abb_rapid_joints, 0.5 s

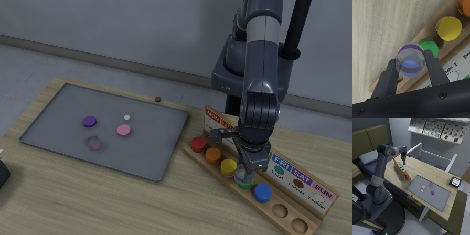R joints -11 47 60 0 73 -111, 610 107 140, 0 0 -100, -85 -53 0, 40. Torso joints 505. Base. Camera 1119 117 871, -63 -24 -74, -34 94 -1
MoveAbsJ [-11.0,47.0,59.9,-0.1,72.9,-111.1], vmax, fine, tool0;
g_MoveTo 40.3;
Set_torso [505.0];
Set_base [0.0,0.0,0.0];

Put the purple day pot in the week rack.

MoveAbsJ [-20.9,55.7,50.6,0.1,73.3,-101.3], vmax, fine, tool0;
g_MoveTo 35.4;
Set_base [0.0,-0.1,0.0];
